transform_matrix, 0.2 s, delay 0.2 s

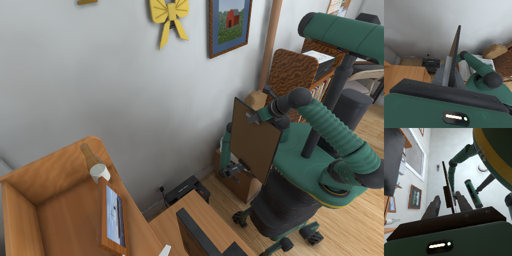R 365 -113 231, -6 57 82, -99 -11 0, 46. L 363 -93 601, 8 -66 -75, -99 -11 -1, 22. Base. Camera 853 457 1169, -26 -71 -65, -92 40 -6
right matrix: -0.089 -0.994 -0.061 0.365 0.813 -0.108 0.573 -0.113 -0.576 0.002 0.817 0.231; gripper: 0.046
left matrix: 0.077 -0.994 0.078 0.363 -0.743 -0.110 -0.660 -0.093 0.665 -0.007 -0.747 0.601; gripper: 0.022
base: 0.000 0.000 0.000

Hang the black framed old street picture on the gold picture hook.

right matrix: -0.085 -0.994 -0.067 0.363 0.803 -0.108 0.586 -0.081 -0.590 -0.004 0.807 0.304
left matrix: 0.079 -0.994 0.079 0.362 -0.742 -0.112 -0.662 -0.092 0.666 -0.006 -0.746 0.603; gripper: 0.000
